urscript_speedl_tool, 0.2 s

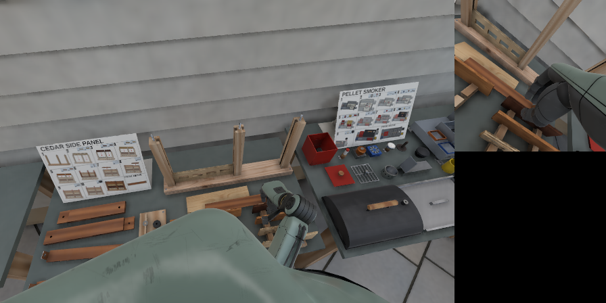R 163 841 355, -1 100 0, -24 0 97, 22, tips 19 36 149, 27 77 150, 5 77 149, -16 77 145. Base. Head 63 54. Camera 1696, 0 81 59, 100 0 0

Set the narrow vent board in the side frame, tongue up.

speedl(in_tool([-0.160, -0.172, 0.021, 0.00, -0.01, 0.02]), a=5)
rq_move(206)
set_thumb([0.000, 0.000, 0.000])
set_index([0.000, 0.000, 0.000])
set_middle([0.000, 0.000, 0.000])
set_ring([0.000, 0.000, 0.000])
set_base([0.000, 0.000, 0.00])
set_head([0.00, 0.00])
